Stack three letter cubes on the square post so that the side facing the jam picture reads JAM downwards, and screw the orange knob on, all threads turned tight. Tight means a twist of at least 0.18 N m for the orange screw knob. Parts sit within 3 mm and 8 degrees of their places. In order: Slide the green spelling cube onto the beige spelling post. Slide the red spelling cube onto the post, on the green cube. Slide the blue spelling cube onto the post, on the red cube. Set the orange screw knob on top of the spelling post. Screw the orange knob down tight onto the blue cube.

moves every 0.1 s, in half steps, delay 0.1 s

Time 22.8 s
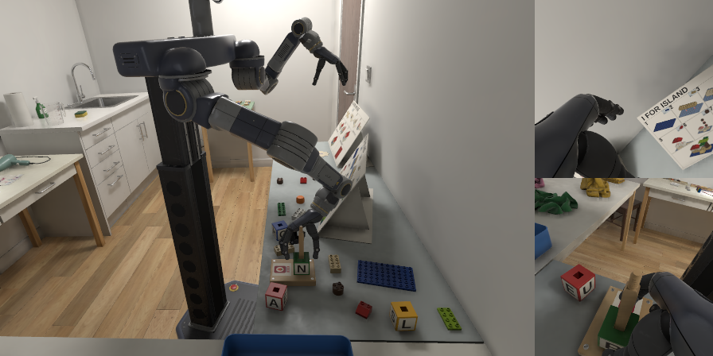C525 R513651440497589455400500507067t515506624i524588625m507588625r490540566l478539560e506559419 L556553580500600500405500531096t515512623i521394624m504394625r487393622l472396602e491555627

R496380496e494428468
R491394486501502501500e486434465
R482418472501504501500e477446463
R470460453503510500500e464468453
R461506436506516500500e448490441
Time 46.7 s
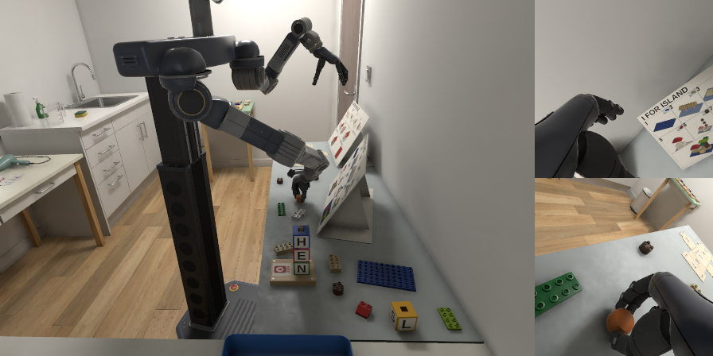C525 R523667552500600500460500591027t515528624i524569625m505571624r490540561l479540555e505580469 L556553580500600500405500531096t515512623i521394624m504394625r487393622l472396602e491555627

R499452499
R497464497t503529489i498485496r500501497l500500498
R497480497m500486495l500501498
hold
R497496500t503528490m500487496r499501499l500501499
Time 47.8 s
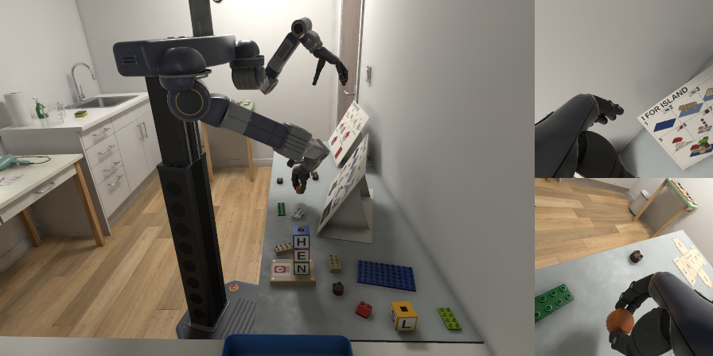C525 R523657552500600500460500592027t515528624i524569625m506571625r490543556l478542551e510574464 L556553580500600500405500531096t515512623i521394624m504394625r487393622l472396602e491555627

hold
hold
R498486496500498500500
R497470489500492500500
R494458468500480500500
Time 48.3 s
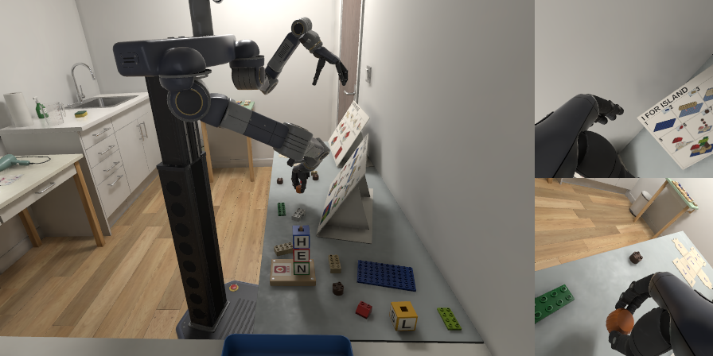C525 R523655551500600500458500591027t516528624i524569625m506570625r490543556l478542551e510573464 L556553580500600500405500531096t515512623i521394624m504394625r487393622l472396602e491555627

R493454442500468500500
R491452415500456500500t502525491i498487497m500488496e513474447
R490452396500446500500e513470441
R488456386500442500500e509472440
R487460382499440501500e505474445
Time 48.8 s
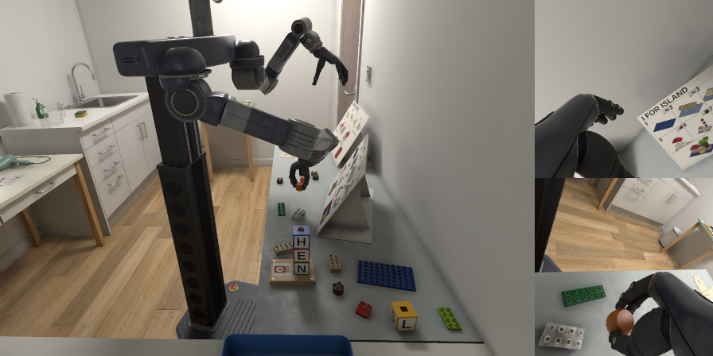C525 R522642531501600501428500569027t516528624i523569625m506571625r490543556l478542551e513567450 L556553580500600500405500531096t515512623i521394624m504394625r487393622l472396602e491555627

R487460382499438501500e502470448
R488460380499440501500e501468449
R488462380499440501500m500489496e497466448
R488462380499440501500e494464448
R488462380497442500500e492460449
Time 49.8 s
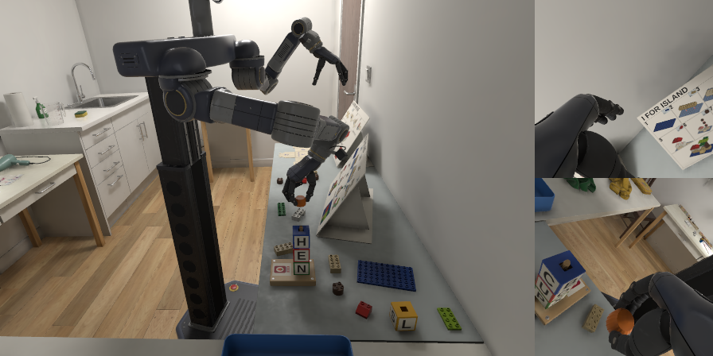C525 R516623466500600502405500468027t516528624i523569625m506571625r490543556l478542551e508548417 L556553580500600500405500531096t515512623i521394624m504394625r487393622l472396602e491555627

R489490389497464500500e461468445
R491500404497474500500e460476449
R492504430499484501500e472486469
R494504456500492500500
R498502479
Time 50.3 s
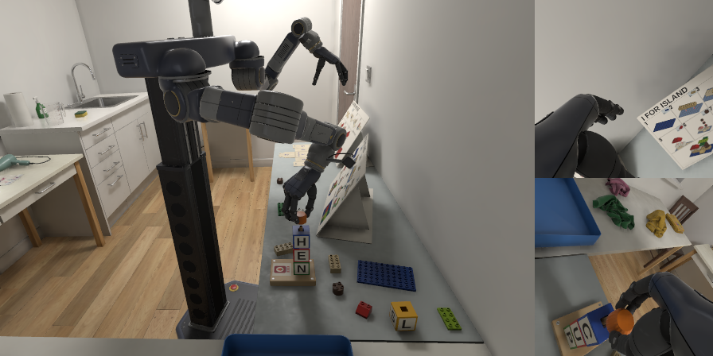C525 R514621441499600501416500445027t516528624i523569625m506571625r490543556l478542551e498540403 L556552580500600500405500531096t515512623i521394624m504394625r487393622l472396602e491555627

hold
Rt501524491
hold
hold
R497506500
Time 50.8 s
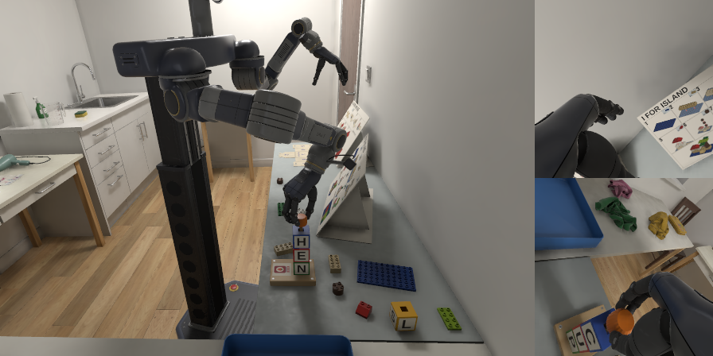C525 R514622440500600501417500445027t515528624i523569625m506571625r490543556l478542551e497539401 L556553580500600500405500531096t515512623i521394624m504394625r487393622l472396602e491555627

R497514500497500500500
R499516499
R500512500500504500500t502525491i498486496m500488496
R499506499500530500500
R497502497500560500500e479512481
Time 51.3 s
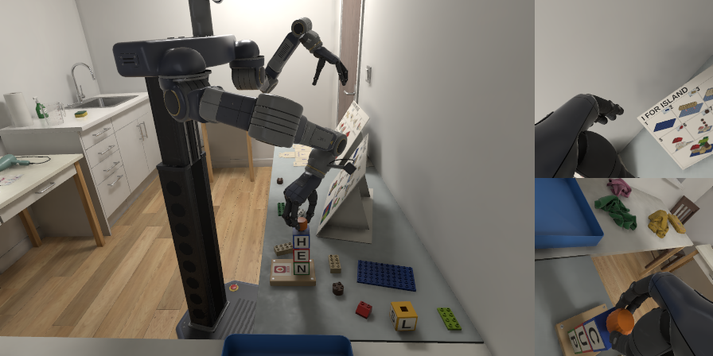C525 R514625440499600500415499448027t515528624i523569625m506571625r490543556l478542551e497542402 L556553580500600500405500531096t515512623i521394624m504394625r487393622l472396602e491555627

R494500497501584499500
R494500497501600499500e453520462
R494500497501606499500
R494500497500606500500e427524455
R494500497500606500500e420518456
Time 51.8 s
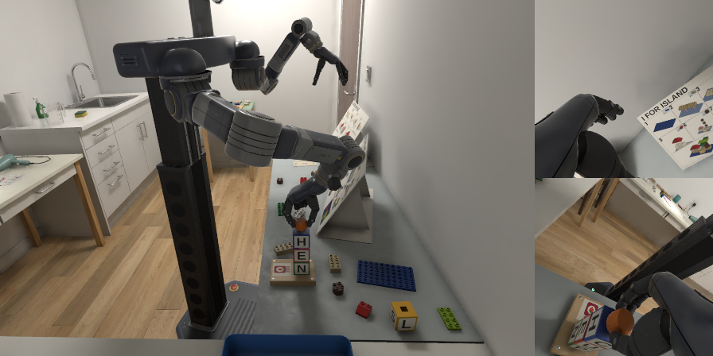C525 R514625439500600500405500532027t515528624i523569625m506571625r490543556l478542551e486546393 L556553580500600500405500531096t515512623i521394624m504394625r487393622l472396602e491555627

R494500500500606497500
R494500500500606497500e399510462
R494500500500606500500
R494502500500606500500e393504477
R494502500499606499500t504526491m500487496
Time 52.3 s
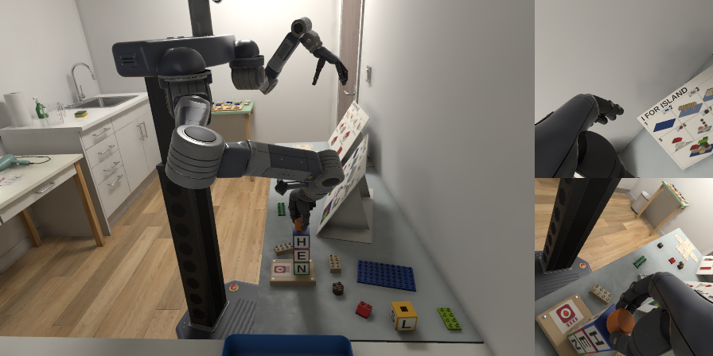C525 R513625439500600500477500597027t514528624i523569625m506571625r490543556l478542551e461550383 L556552579500600500405500531096t515512623i521394624m504394625r487393622l472396602e491555627

R496500502499604499500e403482490
R496500502500600497500
R497502500501580499500e455458496
R497500500500554500500
R497500500497528500500
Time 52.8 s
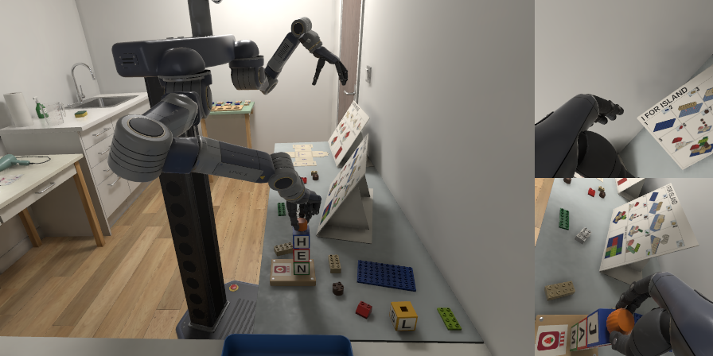C525 R513625440500600500559500580027t515528624i523569625m506571625r490543556l478542551e439544380 L556552580500600500405500531096t515512623i521394624m504394625r487393622l472396602e491555627

hold
R497500497500500500500
hold
hold
Rt502519494i499490497m500491497
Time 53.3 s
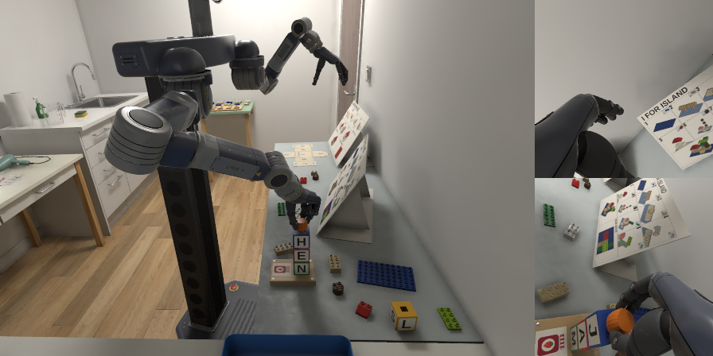C525 R513625440500600500565500576027t515528624i523569625m506571625r490543556l478542551e439541380 L556553580500600500405500531096t515512623i521394624m504394625r487393622l472396602e491555627

Rt501507498i500496499m500497499
Rt500499500i500501500m500501500
R497500500500498500500t500498500i500502500m500502500
R501502501500480500500t500497500i499503500m500503500
R504502501499458501500t500496500i499504500m500503500
R504500501499430501500t500491500i500505500m500505500r500500503l501498502
R501498501501408501500t500490500i501503500m500502500r500499504l500499503e567534504
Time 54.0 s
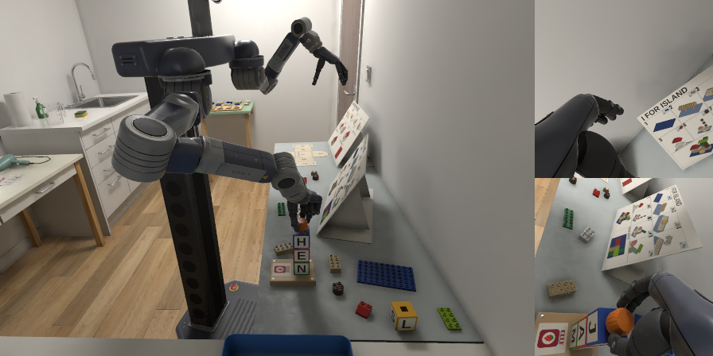C525 R513626439500600499547501588037t515523624i523574625m506575625r490543556l478542551e440545380 L556552579500600500405500531096t515512623i521394624m504394625r487393622l472396602e491555627

R500498503501396501500t500494500r500498507l501498506
R497498503500394500500t500499500m500499500r500499504l500499504e601510514
R497500503500394500500r500501503
R497500500500392500500r500500502l500500502e609492530
R497500500500392500500
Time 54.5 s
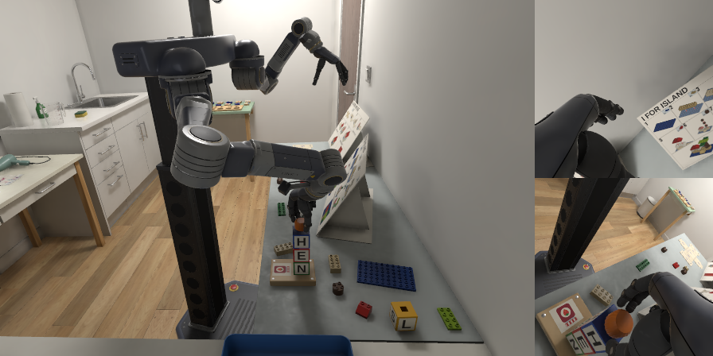C525 R513626440500600500453500588045t515517624i524576625m506577625r490542563l478540557e463550383 L556553579500600500405500531096t515512623i521394624m504394625r487393622l472396602e491555627

R497498500499394501500r500500502e599484543
R497500500499394501500r500500502l500500501
R499500499500394500500r500499501e577480546
R499500499500394500500r500499501l500500501
R499498499499396499500t500504500i500496500m500496500e557478544
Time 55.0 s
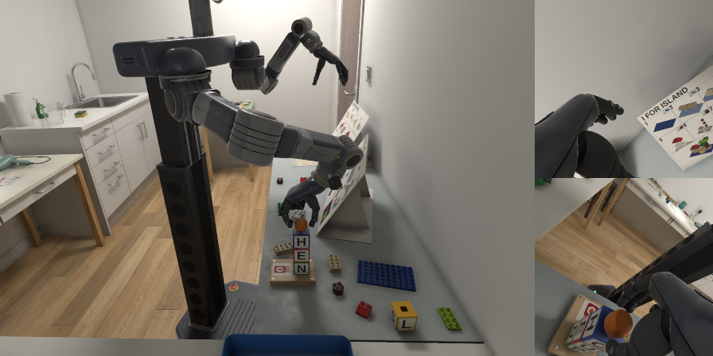C525 R513625440500600500400500506044t515517624i524576625m506577625r490541566l478539559e487546394 L556552580500600500405500531096t515512623i521394624m504394625r487393622l472396602e491555627

R496500499499408499500t500511500i500489500m500489500
R496500499500426500500t500508499i500496499m500497499r500500499l501500500
R497500500500458500500t500500501i500498500m500499500r500500501e519488518
Rt500501500i500499500m500499500
R497498497500500500500t501513498i499491499m500492499r500500499l500500499
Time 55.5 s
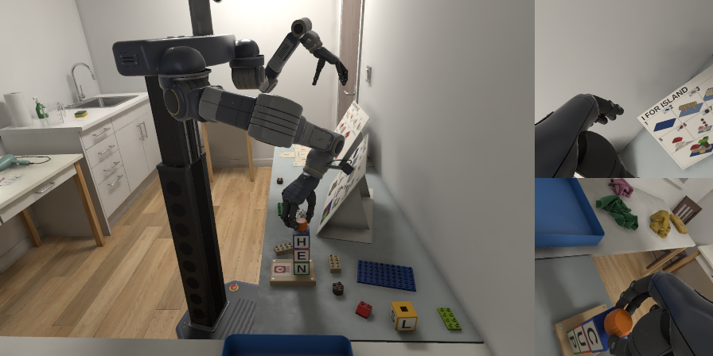C525 R513626440500600500417500444034t515522624i524570625m506571625r490540566l479540559e497542402 L556553580500600500405500531096t515512623i521394624m504394625r487393622l472396602e491555627

Rt502527492i498485497m500486496r500500497l500500497
R499500499500506500500t503532488i498483495m500485494
R497500500500530500500m500487495r500500497
R496500499500560500500t504532488i498482494m499485494r500500497l501501498
R497500497500584500500t504530490m499486495r500500497l501501498e465522470
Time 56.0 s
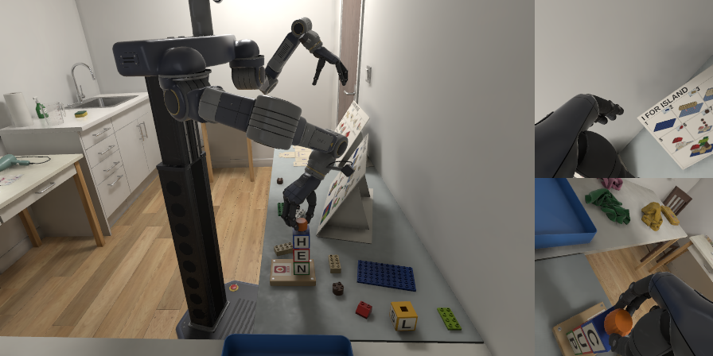C525 R513626440500600500409500458027t515525624i524568625m507567624r490540563l479540556e496542401 L556553580500600500405500531096t515512623i521394624m504394625r487393622l472396602e491555627

R497500497501600499500t504528490i498484495m499487495r500500497l500501498e456516465
R496500499500606497500t504525492i498486496m500489496r500500497l500500498
R496500499499606499500t504522494i498488497m500491497l500500498e433522457
R497500497500606500500t504519495i498489498m500492498r500501497l500501498
R497502497501608499500t504518496i498491498m500493498l500501498e411518458
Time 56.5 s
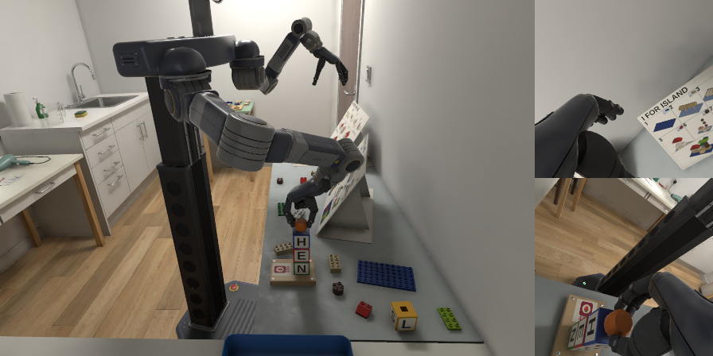C525 R513626440500600499413500549027t514525624i524567625m506566625r490540559l479541553e483548391 L556553580500600500405500531096t515512623i521394624m504394625r487393622l472396602e491555627

R497502497501608499500t504516496m500494498
R497502497500606497500t504515496i498492497r499501499e398508469
R497502497499606499500
R497502497500608500500t504518496i499490498m500493498r499502499e396496483
R496502499500606497500t504523494i499487497m499490497
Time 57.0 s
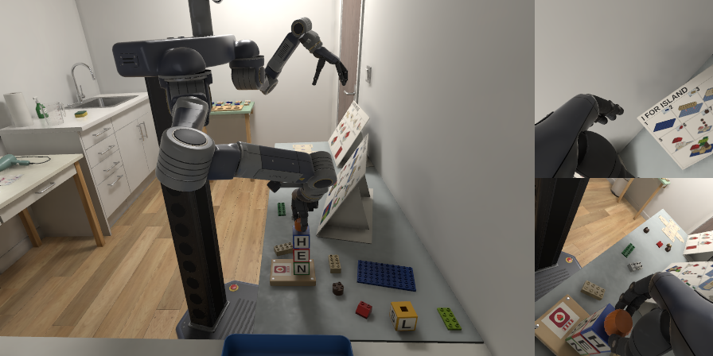C525 R514626440499600499496501600028t515524624i524568625m506567625r490542556l478542551e456551382 L556553580500600500405500531096t515512623i521394624m504394625r487393622l472396602e491555627

R496502499500600497500t504526492i498485496m499489496e422468493
R496502499500582500500t504525492i498486496
R496500499500556500500t504523493i498487496m500490496
R496500499499528499500t504522494m500491497
R494500500499510499500t504521494i498488496
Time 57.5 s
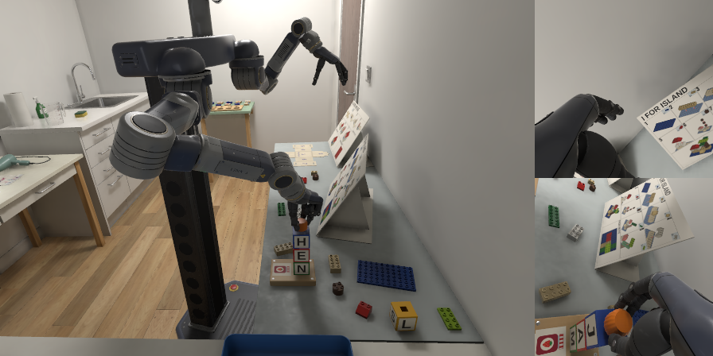C525 R514626440499600500564500577027t515525624i524568626m506566625r490543556l478542551e440543380 L556553580500600500405500531096t515512623i521394624m504394625r487393622l472396602e491555627

R494500500t504520494m500492497
Rt504519495i498489497
Rt503514496i498491498m500494498
R496500502500498500500t501505499i500497499m500498499
Rt500499500i500501500m500501500
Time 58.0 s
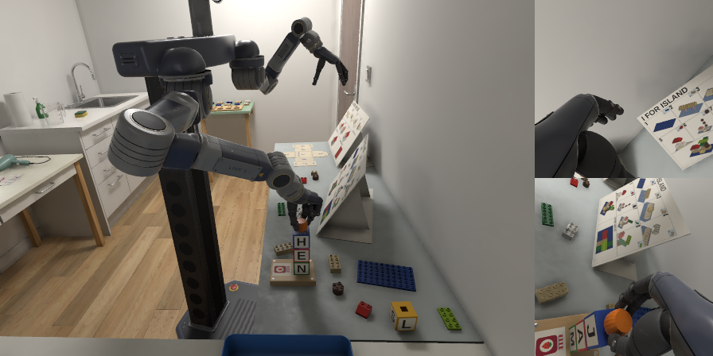C525 R514626440500600500566500575028t515525624i524568625m506567625r490543556l478542551e440542380 L556553580500600500405500531096t515512623i521394624m504394625r487393622l472396602e491555627

Rt500498500i500502500m500502500
R496500499500496500500t500497500i500503500m500503500
R497500500500480500500t500496500i500504500m500504500
R497500500500458500500t500494500i500507500m500508500r500498504l500499502e516522501
R499500501500430500500t500496500i500505500r500499504l501498505
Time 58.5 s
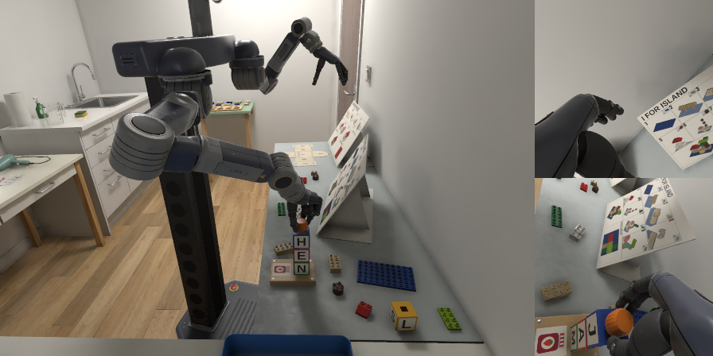C525 R513626440499600500557500582037t515520624i524573625m506571625r490543556l478542551e439544380 L556553580500600500405500531096t515512623i521394624m504394625r487393622l472396602e491555627

R500500500500408500500i500502500m501504500r500498507l500499504
R500498500500396500500e585524508
R499498501500394500500r500501503l500500502
R499500501500392500500r500500502e608498521
R497500500500392500500r500500502
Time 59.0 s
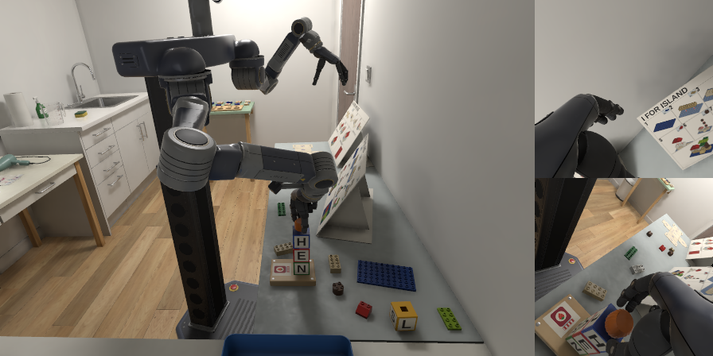C525 R513626440500600500471500596044t515517624i524576626m507577625r490541563l478540556e457551382 L556553579500600500405500531096t515512623i521394624m504394625r487393622l472396602e491555627

R497498500499394501500l500500502e603486536
R497500500499394501500r500500502
R499500499499394499500e587484545
R499500499500394500500e580474546
R499500499499394501500l501499501
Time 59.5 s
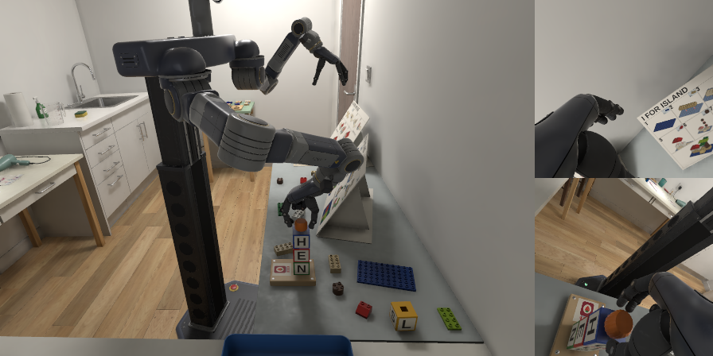C525 R513626440500600500403500526045t515517624i524576626m507577625r490541566l478540559e483548392 L556553580500600500405500531096t515512623i521394624m504394625r487393622l472396602e491555627

R497498500500396500500t500504500i500495500m500496500e554482542
R497498500500408500500t500511500i500489500m500489500
R497500497499426499500t501509499i499496499m500497499r500500499l500500499e531482529
R497500497500458500500t500501500i499497500m500498500l501500500
R496500499t500501500i499498500m500499500
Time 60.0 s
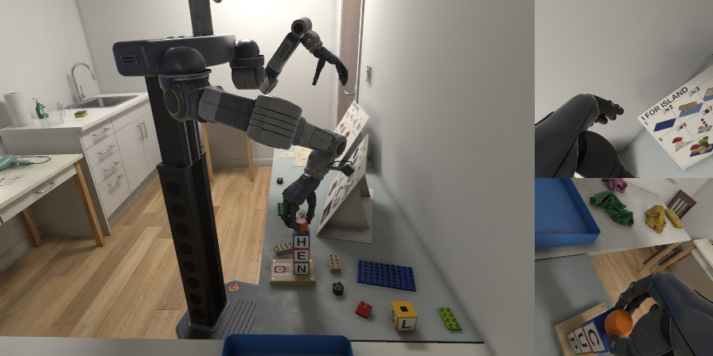C525 R513626440500600499416500446032t516523624i524569625m507570625r490541566l478539559e497542402 L556553580500600500405500531096t515512623i521394624m504394625r487393622l472396602e491555627

Rt500515497i499491499m499492499r500500498l500500499
Rt502528492i499486496m499486496r500500497l500500497
R497500500500506500500t503534487i498483494m499485494
R497500500500530500500t502532488m500487495r500500497l501501497
R496500499500560497500m500486495r500500497e478514480
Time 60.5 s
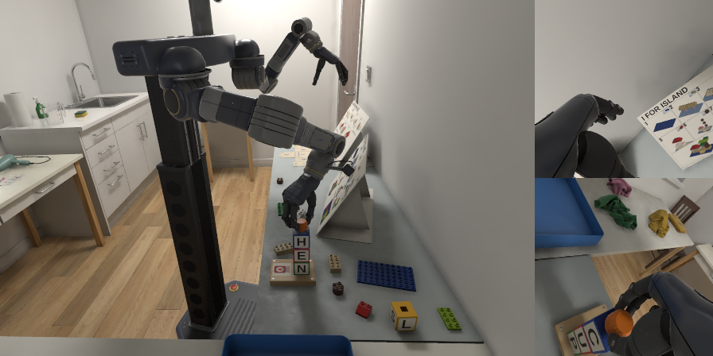C525 R513626440499600500415499448027t516525624i524566625m506567625r490540563l479539557e497542402 L556553580500600500405500531096t515512623i521394624m504394625r487393622l472396602e491555627

R496500499500584497500t502530489i498484495l501501498
R497500500500600500500t502529490m499487495r500500497l500500498e456520465
R497500500500606500500t502526492i498486497m499488496l500500498
R497500500501606499500t502523493i499488497m499490497r500501497l500500498e433518457
R497500500501606499500t501521494i499489497m500491497l500501498
